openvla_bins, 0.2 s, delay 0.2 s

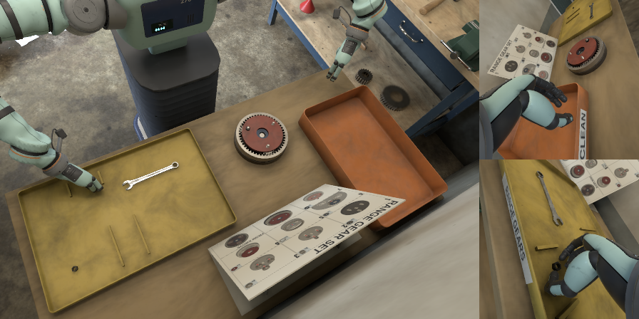R -433 76 894, -12 41 90, 89 45 -9, 13, tips 14 21 90, 14 58 91, 5 36 62. L 292 -272 966, -11 42 90, 37 -82 43, 20, tips 12 -23 104, 20 -55 106, 6 -56 105. Base. Camera 890, 12 -42 -90

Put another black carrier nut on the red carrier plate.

128 128 128 128 128 128 24 128 132 128 128 125 127 128 128 128 128 128 128 128 128 128 64 128 128 128 128 128 128 128 128 128 128 128 128
